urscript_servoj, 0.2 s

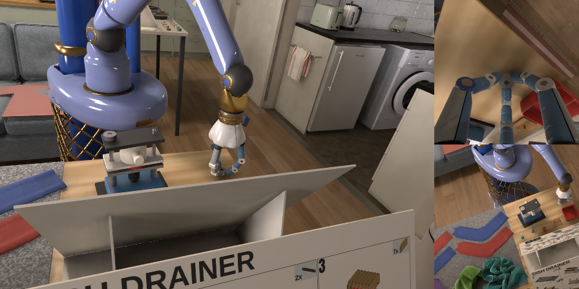R joints -14 41 -4 98 4 41 22, 537 95 820, 0 0 -100, 97 -24 0, 20, tips 0 -18 147, 15 10 147, -15 8 146. Torso joints 503. Base. Camera 980 -381 1285, -61 61 -52, 65 75 12
servoj([-0.2529, 0.7171, -0.0764, 1.7184, 0.0750, 0.7091, 0.3778])
rq_move(219)
set_thumb([0.000, -0.018, 0.147])
set_index([0.015, 0.010, 0.147])
set_middle([-0.015, 0.008, 0.146])
set_torso([0.503])
set_base([0.000, 0.000, 0.0000])

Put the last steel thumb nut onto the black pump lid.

servoj([-0.1880, 0.6531, -0.0212, 1.7378, 0.0169, 0.7508, 0.1715])
rq_move(246)
set_thumb([0.000, -0.010, 0.144])
set_index([0.004, 0.003, 0.142])
set_middle([-0.008, 0.005, 0.143])
